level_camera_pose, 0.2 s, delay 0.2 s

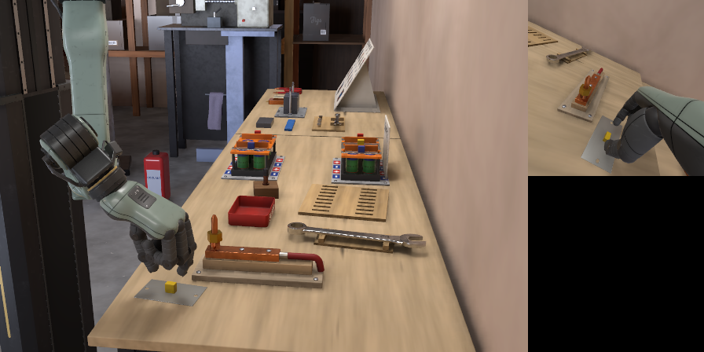R -165 458 931, 6 98 17, 96 -1 -29, 19, tips 19 30 148, 20 83 150, 8 52 89, -14 48 79. Base. Camera 513, 0 31 95, 100 0 0
R459614483506598517596499471019t500500500i500500500m500500500r500500500 B500500500

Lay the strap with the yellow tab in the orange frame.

R459615483506598517596499471018t501499500i500499500r500501500
